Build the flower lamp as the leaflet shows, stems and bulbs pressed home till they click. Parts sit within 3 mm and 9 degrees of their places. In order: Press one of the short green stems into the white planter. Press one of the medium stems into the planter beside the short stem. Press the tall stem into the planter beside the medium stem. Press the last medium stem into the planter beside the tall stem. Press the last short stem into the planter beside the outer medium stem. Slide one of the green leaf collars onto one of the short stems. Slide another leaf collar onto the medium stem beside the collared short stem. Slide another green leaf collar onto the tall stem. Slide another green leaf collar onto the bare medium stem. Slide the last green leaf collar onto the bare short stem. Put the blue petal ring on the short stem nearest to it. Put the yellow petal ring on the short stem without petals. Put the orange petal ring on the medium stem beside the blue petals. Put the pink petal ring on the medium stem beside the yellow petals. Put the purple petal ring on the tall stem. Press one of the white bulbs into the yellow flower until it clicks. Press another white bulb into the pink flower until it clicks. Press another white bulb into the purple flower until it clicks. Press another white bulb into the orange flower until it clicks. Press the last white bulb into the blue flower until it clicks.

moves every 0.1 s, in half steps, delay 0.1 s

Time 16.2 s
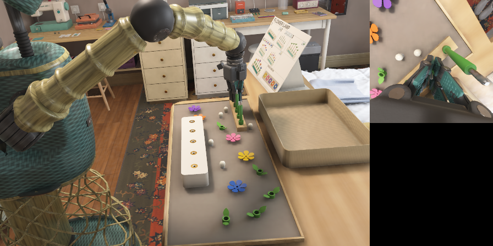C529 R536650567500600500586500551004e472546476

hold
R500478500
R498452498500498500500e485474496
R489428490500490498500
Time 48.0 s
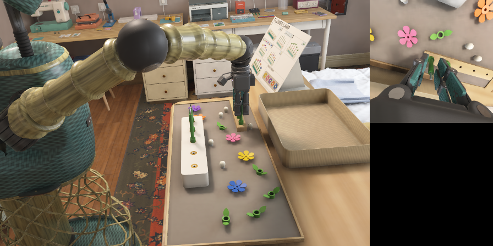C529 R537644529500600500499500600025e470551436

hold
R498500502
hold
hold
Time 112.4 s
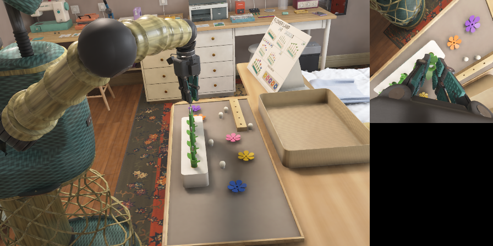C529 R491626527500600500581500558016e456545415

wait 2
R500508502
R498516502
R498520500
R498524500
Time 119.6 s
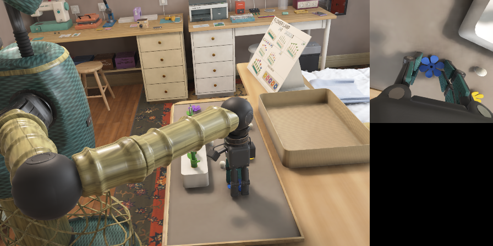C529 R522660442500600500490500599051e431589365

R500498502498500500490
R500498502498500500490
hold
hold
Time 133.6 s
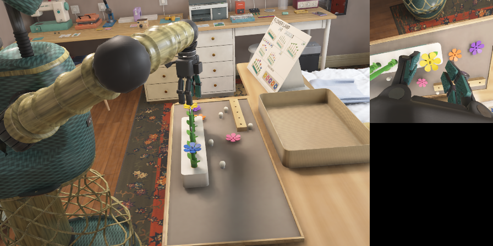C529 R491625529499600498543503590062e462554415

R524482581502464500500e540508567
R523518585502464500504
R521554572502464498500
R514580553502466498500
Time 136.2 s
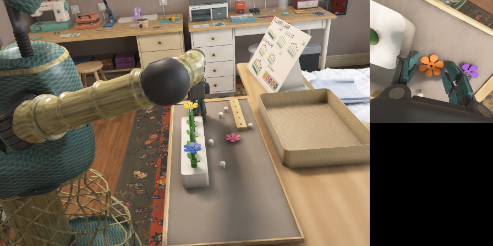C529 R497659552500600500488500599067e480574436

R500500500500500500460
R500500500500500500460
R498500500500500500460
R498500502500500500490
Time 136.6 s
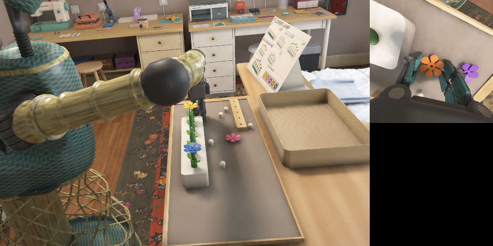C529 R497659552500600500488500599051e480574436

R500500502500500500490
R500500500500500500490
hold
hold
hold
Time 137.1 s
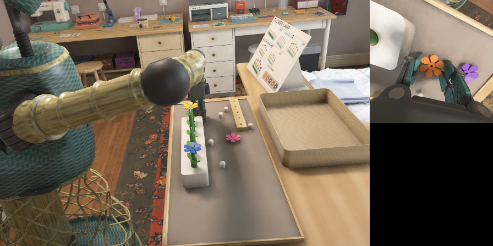C529 R497659552500600500488500599051e480574436

hold
R500466502500498500500
R500430502500496500500
R500404500500494500500
R500396498500492500500
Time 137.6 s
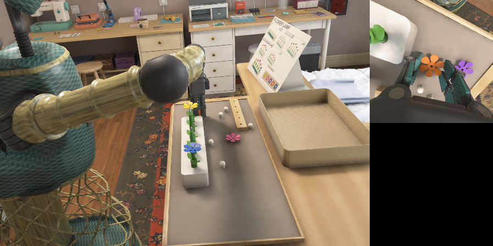C529 R497652552500600500487500599051e479571436

R501390496500490500500
R498392489500490500500
R497398469500488500500
R495414444500486500500
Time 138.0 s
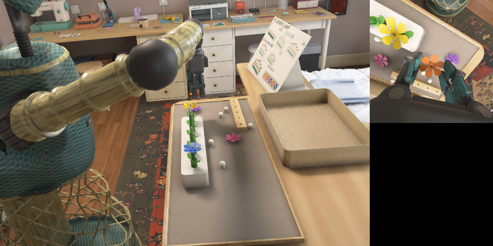C529 R497629551500600500480500598051e474561433

R493440416500486502500
R492462399498486502500
R491480393498488502500e460520407
R491490391498488500500
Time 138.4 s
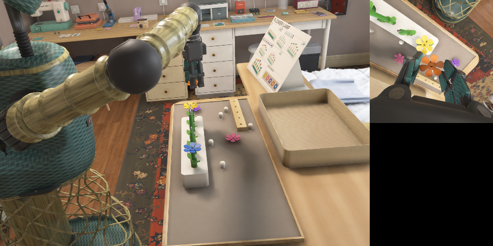C529 R496614534500600501470499595051e466558417

R491494389498488500500
R491492389498488502500
R489492391500490502500
R491494389500490502500
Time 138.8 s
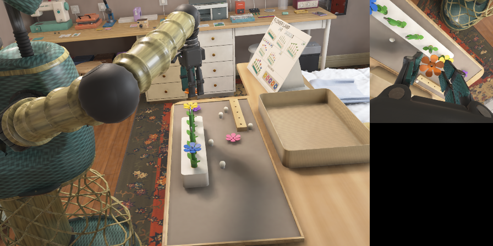C529 R494612510501600500461500592051e455563397

R491496391498490500500
R492500399498490500500
R491512416498492502500
R493522428498492502500
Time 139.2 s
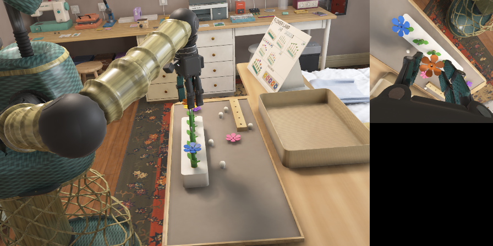C529 R492611487501600501454499589051e441570379

R498532451498494500500e473534465
R498534473498494500500
R500528490
R500518498500498500500
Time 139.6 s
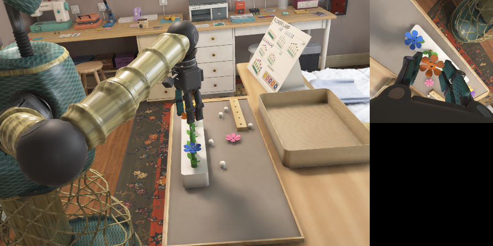C529 R491617475500600500450500586051e435576371

R498508500
hold
R500500502
hold
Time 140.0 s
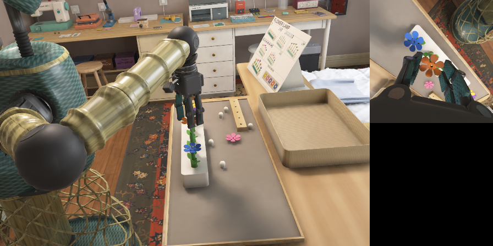C529 R491620475500600500449500586051e434578370

hold
hold
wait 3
R502506500494500497500
R502514500491500494500
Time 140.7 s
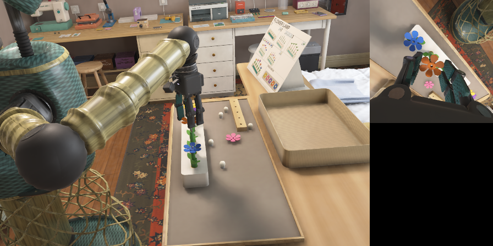C529 R491620475500600500449500586051e434578370

R502520502493500495500
R500522502
R500514500
hold
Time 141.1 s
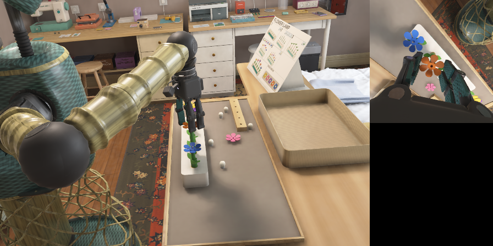C529 R491624475503600496449505586051e436578371

hold
R500510502
R500520502
R500516500
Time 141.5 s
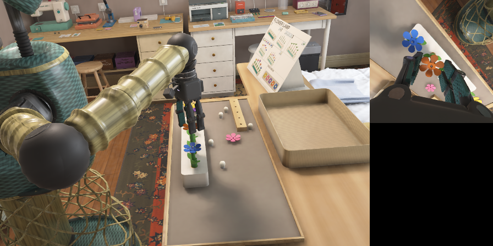C529 R491626475503600496449505586051e436578371

hold
hold
R500500502500500500511
hold
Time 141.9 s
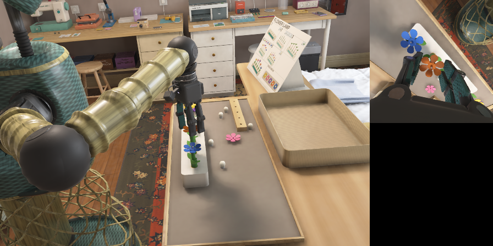C529 R491627475503600496449505586051e436579371

hold
hold
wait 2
R500470502
R501440504500502500503
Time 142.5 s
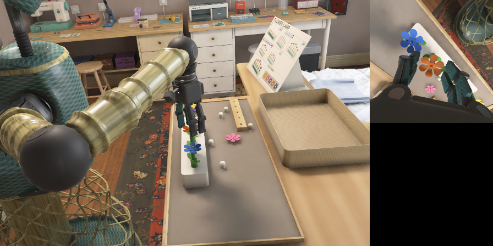C529 R491627475503600496449505586062e436579371

R514422516502506502500
R532428529502508502500e527466535
R549470546502508500500e545480546
R561516560502508500500e560494554
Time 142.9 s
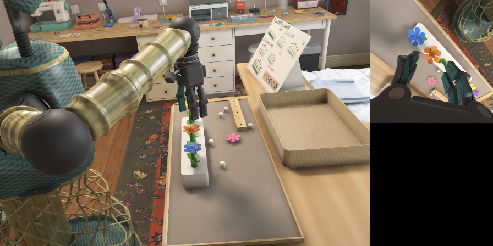C529 R495613478502600497452504588065e438572375

R565544563502506500500
R563558561502506500500
R562562558502506500500
R562562558502506500503
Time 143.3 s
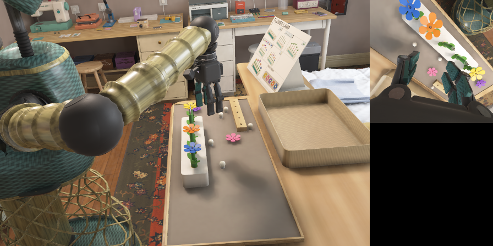C529 R508619491501600498457502590065e451572387

R560566556
R556570554500504498500
R545576546502506498500
R537580536502506498500e536540530
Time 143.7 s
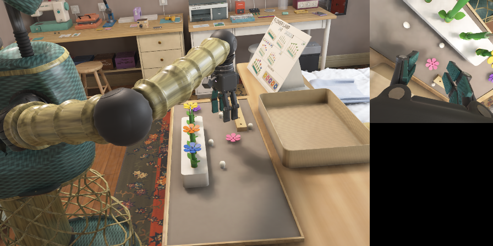C529 R521633503500600498460501592068e463576399

R524576524502504498500
R514566512502504498500
R505548507
R502530502
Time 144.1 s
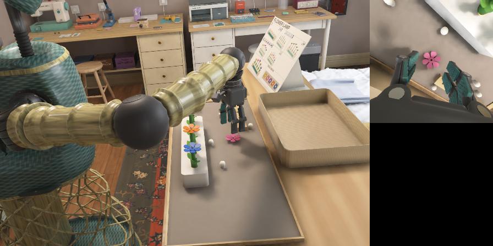C529 R527649509499600500463500593068e469583404

R500516502
hold
hold
hold
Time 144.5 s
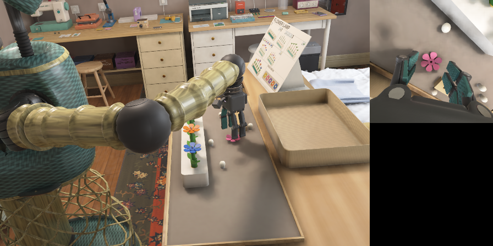C529 R527653509500600500464500593068e469585404

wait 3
R500510500
R500522500
R500528500
R500524500
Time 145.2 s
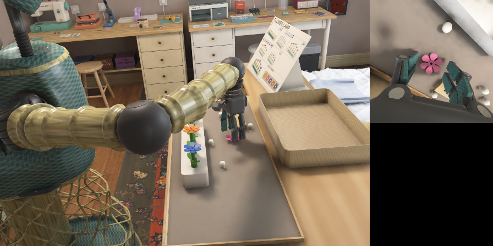C529 R527656509500600500464500593068e469586404

R500514502
R500506502
hold
R498500500500500500460
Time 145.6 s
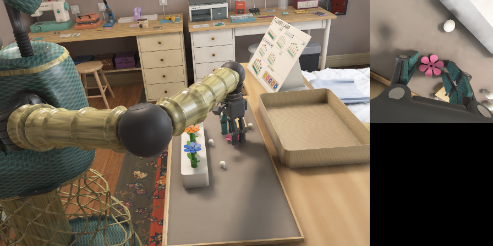C529 R527659509500600500464500593068e470588404

R498500500500500500460
R500500500500500500460
R500500500500500500490
R500500500500500500490
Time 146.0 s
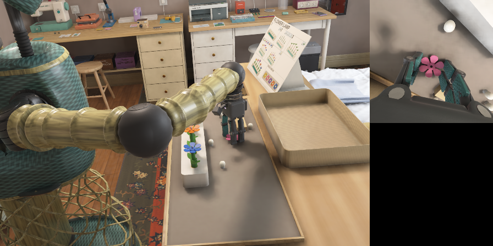C529 R527659509500600500464500593051e470588404

R500500502500500500490
hold
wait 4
R500470500
R498440500500498500500
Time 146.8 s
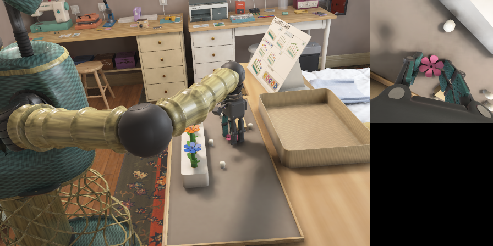C529 R527659509500600500464500593051e470588404

R490416500500496500500
R479410503500494500500e486466496
R465410503498492500500
R449416502500492502500
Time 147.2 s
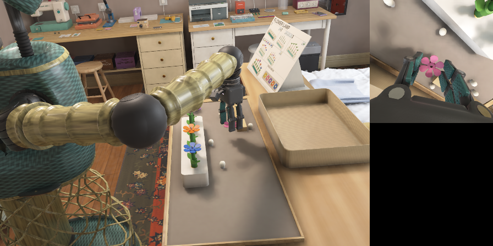C529 R525643509501600500461500592051e467581403

R437424502500492502500
R427436502500492502500
R422448504500492502500
R426456504500494502500
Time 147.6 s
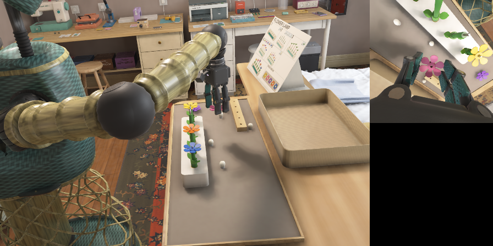C529 R512627509501600500456500590051e462573400

R433464503500496502500
R441474503500496502500
R451486502500496502500
R461496502500496502500e495502493
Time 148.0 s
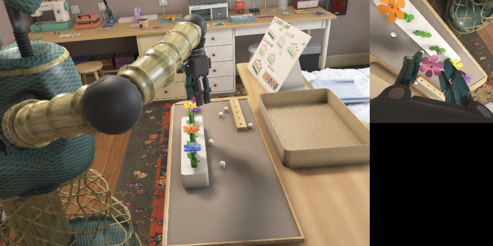C529 R497619510501600500452500588051e457568397

R478506500500496502500
R490510500
R496508501
hold
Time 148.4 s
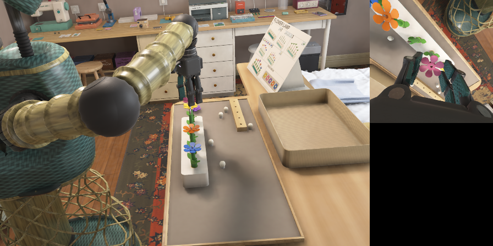C529 R491619510500600500450500586051e456568395

hold
hold
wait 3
R498506500497500495500
R496514499495500493500
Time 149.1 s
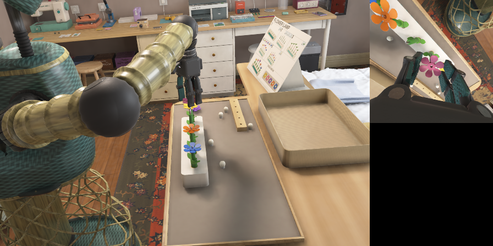C529 R491620510500600500450500586051e457568395

R496520501
R498522502
R500514500
R500504500
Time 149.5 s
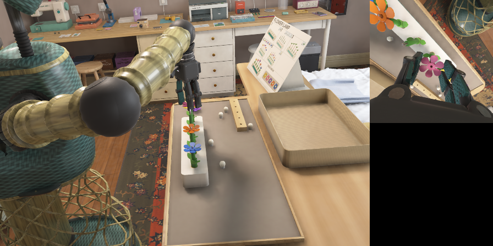C529 R491624510503600498450503586051e457569396

hold
hold
R500510500
R500520502
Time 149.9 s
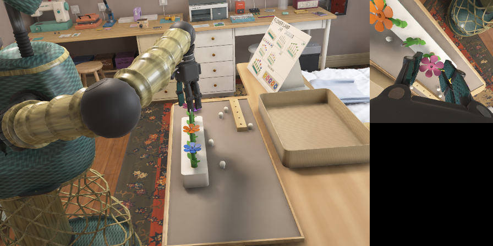C529 R491624510503600498450503586051e457569395

R500516502
hold
hold
R500500500500500500511
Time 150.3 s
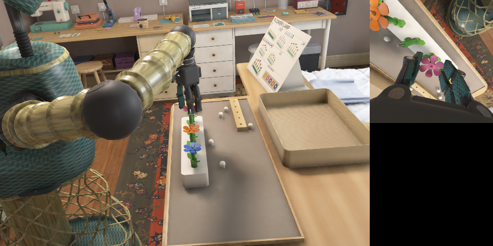C529 R491627510503600498450503586051e457570395

hold
hold
hold
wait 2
R500470500
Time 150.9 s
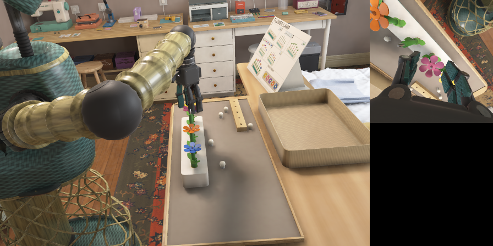C529 R491627510503600498450503586062e457570395

R499444508500498500500
R499454542500496500500
R503486580500494502503
R509514599500492502500
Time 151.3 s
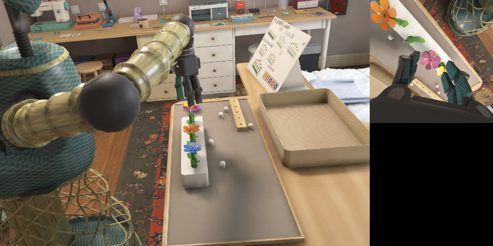C529 R490619513503600498449503586062e458566399

R506530602e555502586
R502534600502494500500e555510590
R502536600502492500500
R504538602502492500500
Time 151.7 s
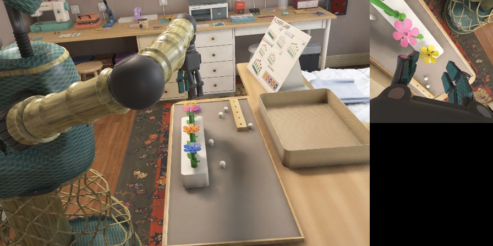C529 R492624534501600498444502583065e469565418

R504538600502492500500
R504540600502492500500
R505546596502492500503
R505556586502492500500
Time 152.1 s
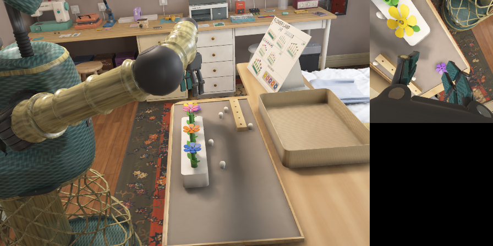C529 R492632556500600498440501580065e478567438

R503566571502492500500
R500568549502494498500
R502562529502496498500
R500548512502496498500
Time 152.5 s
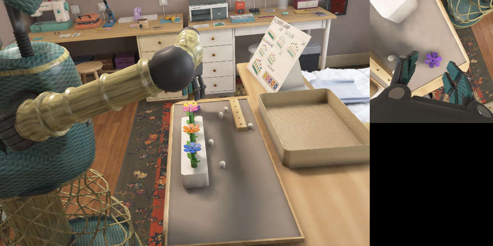C529 R493645572500600499435501576068e484573453

R499532504
R498516500502500500500
hold
hold
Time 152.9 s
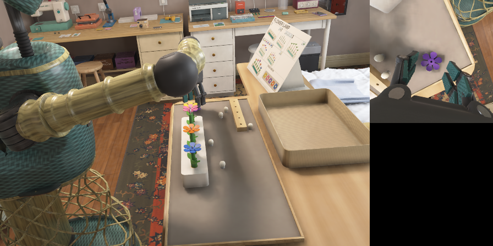C529 R493653573500600500434500575068e485577455

R500500500
hold
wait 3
R500512500
R500524500
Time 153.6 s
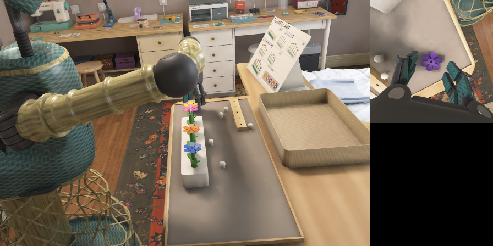C529 R493653573500600500434500575068e485578455

R500528500500498500500
R498524502
R498516502
R500510500
